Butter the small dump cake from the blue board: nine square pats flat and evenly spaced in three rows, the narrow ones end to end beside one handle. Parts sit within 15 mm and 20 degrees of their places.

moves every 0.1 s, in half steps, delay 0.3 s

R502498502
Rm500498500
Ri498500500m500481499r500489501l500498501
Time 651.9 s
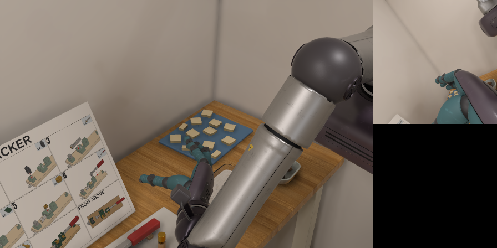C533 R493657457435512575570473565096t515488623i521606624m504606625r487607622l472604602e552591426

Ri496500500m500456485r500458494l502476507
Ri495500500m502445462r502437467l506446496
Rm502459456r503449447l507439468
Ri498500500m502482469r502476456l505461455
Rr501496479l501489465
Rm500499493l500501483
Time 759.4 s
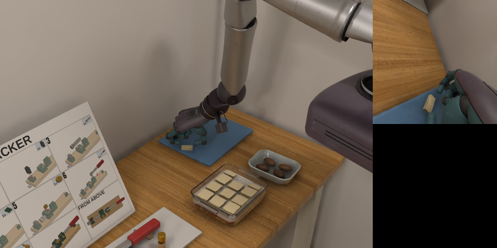C533 R504729570500597524400500501023t517520607i517573608m506543574r490540566l478539559e533592537

hold
Rt500505500i500495500
hold
Ri501495500
Rt501502500i501495500
Ri500498500
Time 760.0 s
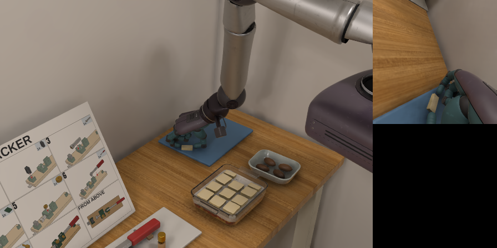C533 R504731570500597524400500503021t517521607i517572608m506543574r490540566l478539559e533595536

Rt500499499i500498499m500500499r500500499
Rm500500497r500500497l501500498
Rt500502499i501497499
Rm500500497r500500497l500500497
Rm500500497r500500497
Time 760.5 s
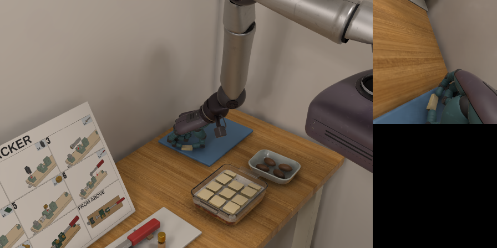C533 R504731570500597524400500503016t517524607i517567608m506543574r490540566l478539559e533595536

Rr500501498l500501498
Ri500497499r500501498
Rm500500499
R502492500
R502478500
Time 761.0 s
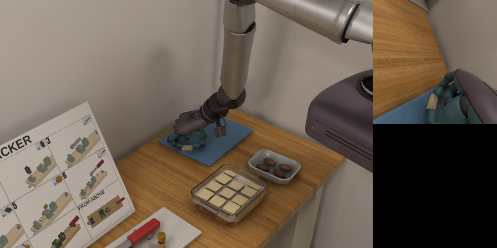C533 R504731570500597524400500503015t517525606i518567608m506544569r490541561l478540555e533595536

R507452494500502500500
R515424484500506500500
R531412464500514500500
R550420441500524500500
R568444421498532502500
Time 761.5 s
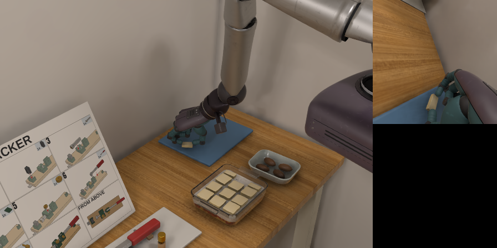C533 R504726569500597524400500503015t517525607i517567608m506544568r490541561l479540555e533592536

R579470408498536502500
R587488404498540502500e469496417
R588496402500540502500
R588498402500540502500
R588498402500540502500
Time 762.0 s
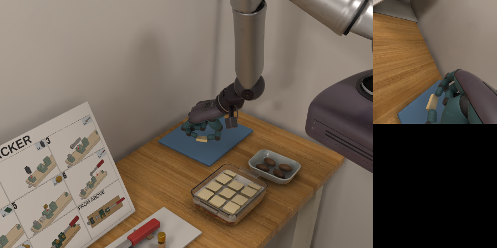C533 R516713555504597523403498523015t517525607i517567608m506544568r490541561l479540555e532577525

R587504404500540502500
R582510409500540502500
R567520427500534500500
R543530453498526500500
R522530479
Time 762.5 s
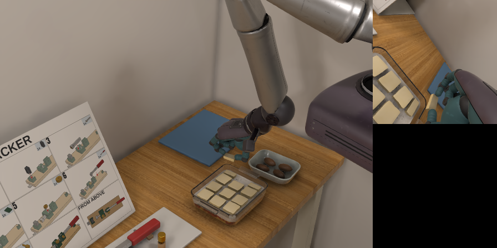C533 R534713534508598521414496550015t517525607i517567608m506544568r490541561l479540555e526581508

R509520494
R504508499500502500500
hold
hold
R502498500
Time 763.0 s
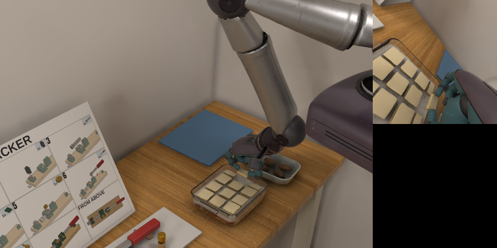C533 R541718526511598519422497562015t517525607i517567608m506544568r490541561l479540555e522589502

R502500500
R502508500
R502516500
R502522500
R502520502
R504514501
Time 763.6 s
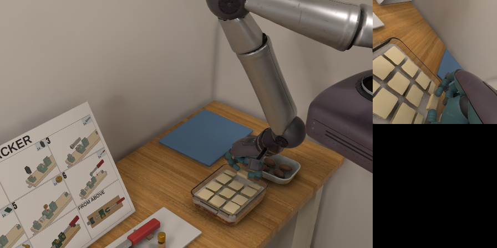C533 R541719526511598519422497562015t517525607i517567608m506544568r490541561l479540555e522590502

R502506500t499501499i500498499
R504504499t500501500i500499500
Rt500499500i500501500
R504502499t500496500i500503500
Ri500504500
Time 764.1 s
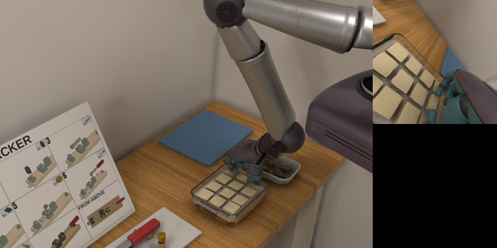C533 R541723526511598519422497562015t517525607i517567608m506544568r490541561l479540555e521594502

R502500500i500504500m500500502r500500502l500500502
Rm500500504r500499503l500499503
Rm500500505
Rr500500502l501499502
R502492500i499500500m500500502r500500502
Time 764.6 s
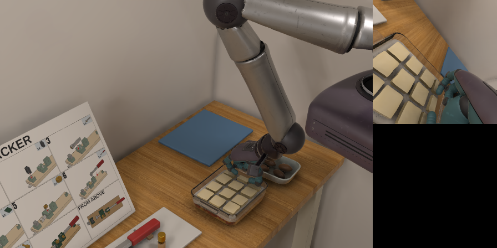C533 R541723526511598519422497562021t517521607i517571608m506543569r490541562l478540556e521594502

R502480502t499500500r500500502l500500501
R504454501t499498500i499503500l500500501
R504426501r500500501
R502402500t499491505i499511507
R502392500t499489509i499510509
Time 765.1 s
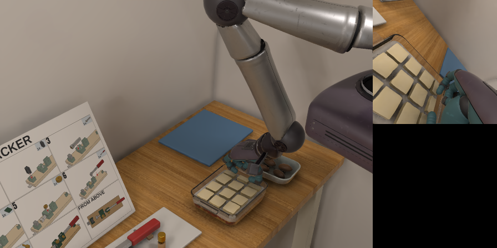C533 R541721526511598519422497562021t517521607i517572608m506543574r490540565l479539559e521593502

R504402499t499492506i499508507
R504424499t500493509i500505509
R504452499t500495509
R502476500i500504505
Ri500502502
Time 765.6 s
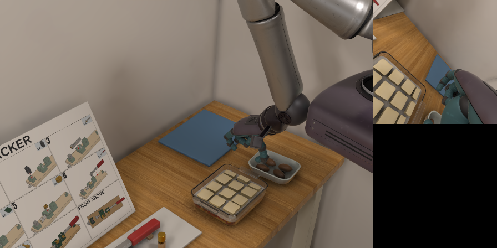C533 R541702526511598519422497562038t515510614i515584617m506543574r490540566l479539559e528572501

hold
Rt500499500
hold
hold
hold
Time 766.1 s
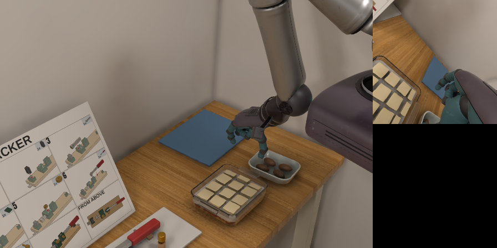C533 R541698526511598519422497562045t515506623i515589624m506543574r490540566l479539559e532564500

hold
hold
hold
hold
hold
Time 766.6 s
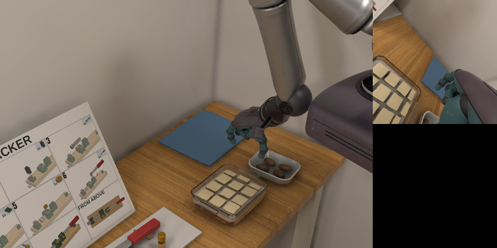C533 R541698526511598519422497562047t515505623i515589624m506543574r490540566l479539559e532564500

hold
hold
hold
hold
hold
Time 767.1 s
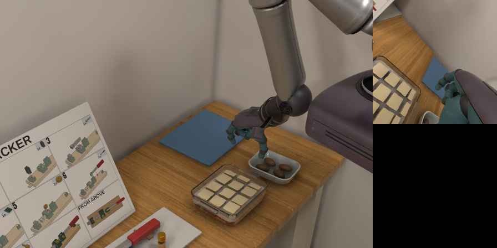C533 R541698526511598519422497562047t515505623i515589624m506543574r490540566l479539559e532564500

done
